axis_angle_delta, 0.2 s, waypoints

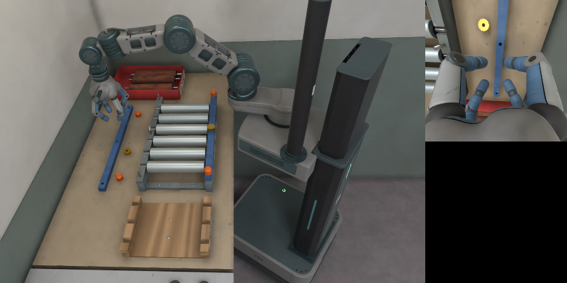R 577 389 138, -1 -1 -100, 99 -14 -1, 50, tips 0 -35 157, 34 0 157, 0 34 157, -35 0 157. Base. Camera -333 914 933, 45 -54 -71, -80 -60 -5

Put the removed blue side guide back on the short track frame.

position: 0.7 0.6 -3.6; rotation: 0.07 -0.22 -0.97 3.1; thumb: 0.0 0.0 0.0; index: 0.0 0.0 0.0; middle: 0.0 0.0 0.0; ring: 0.0 0.0 0.0
base: 0.0 0.0 0.0
